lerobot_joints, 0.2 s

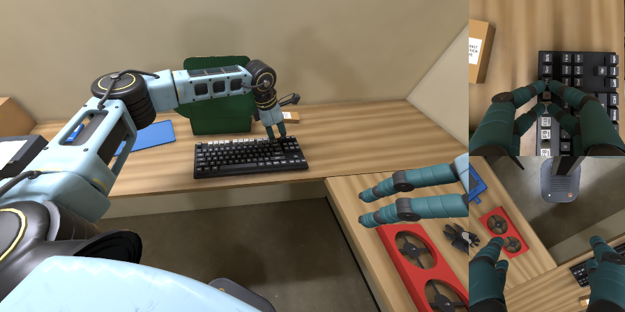R joints 117 51 -72 127 129 -108 -5, 282 -152 1255, 0 0 -100, 0 100 0, 112, tips 19 -66 131, 19 66 131, -19 66 131, -19 -66 131. L joints 90 32 -93 79 -84 66 -104, 589 89 1053, 20 -32 -93, -85 -52 0, 3, tips 19 10 131, 19 -9 131, -19 -10 132, -19 8 131. Torso joints 779. Base. Camera 119 31 1475, 58 27 -77, 42 -91 0
{"right_j1.pos": 117.3, "right_j2.pos": 51.0, "right_j3.pos": -72.4, "right_j4.pos": 127.1, "right_j5.pos": 129.0, "right_j6.pos": -108.2, "right_j7.pos": -4.6, "right_grip.pos": 100, "right_thumb_x.pos": 18.6, "right_thumb_y.pos": -65.9, "right_thumb_z.pos": 131.1, "right_index_x.pos": 18.6, "right_index_y.pos": 65.8, "right_index_z.pos": 131.2, "right_middle_x.pos": -18.6, "right_middle_y.pos": 65.7, "right_middle_z.pos": 131.2, "right_ring_x.pos": -18.6, "right_ring_y.pos": -65.7, "right_ring_z.pos": 131.2, "left_j1.pos": 90.5, "left_j2.pos": 32.4, "left_j3.pos": -92.7, "left_j4.pos": 78.6, "left_j5.pos": -84.2, "left_j6.pos": 66.2, "left_j7.pos": -103.7, "left_grip.pos": 2, "left_thumb_x.pos": 18.6, "left_thumb_y.pos": 9.6, "left_thumb_z.pos": 131.1, "left_index_x.pos": 18.6, "left_index_y.pos": -9.3, "left_index_z.pos": 130.9, "left_middle_x.pos": -18.6, "left_middle_y.pos": -9.5, "left_middle_z.pos": 131.6, "left_ring_x.pos": -18.6, "left_ring_y.pos": 8.0, "left_ring_z.pos": 130.8, "t1.pos": 779.3, "forward.pos": 0.0, "left.pos": 0.0, "turn_left.pos": 0.0}

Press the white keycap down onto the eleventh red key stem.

{"right_j1.pos": 117.2, "right_j2.pos": 50.8, "right_j3.pos": -72.5, "right_j4.pos": 126.7, "right_j5.pos": 128.9, "right_j6.pos": -108.4, "right_j7.pos": -4.9, "right_grip.pos": 100, "right_thumb_x.pos": 18.6, "right_thumb_y.pos": -65.8, "right_thumb_z.pos": 131.2, "right_index_x.pos": 18.6, "right_index_y.pos": 65.7, "right_index_z.pos": 131.2, "right_middle_x.pos": -18.6, "right_middle_y.pos": 65.7, "right_middle_z.pos": 131.2, "right_ring_x.pos": -18.6, "right_ring_y.pos": -65.7, "right_ring_z.pos": 131.2, "left_j1.pos": 90.4, "left_j2.pos": 32.1, "left_j3.pos": -92.5, "left_j4.pos": 78.1, "left_j5.pos": -83.9, "left_j6.pos": 66.2, "left_j7.pos": -104.0, "left_grip.pos": 13, "left_thumb_x.pos": 18.6, "left_thumb_y.pos": 18.6, "left_thumb_z.pos": 131.1, "left_index_x.pos": 18.6, "left_index_y.pos": -19.3, "left_index_z.pos": 130.9, "left_middle_x.pos": -18.6, "left_middle_y.pos": -21.5, "left_middle_z.pos": 131.6, "left_ring_x.pos": -18.6, "left_ring_y.pos": 24.0, "left_ring_z.pos": 132.8, "t1.pos": 778.5, "forward.pos": 0.2, "left.pos": 0.1, "turn_left.pos": 0.0}
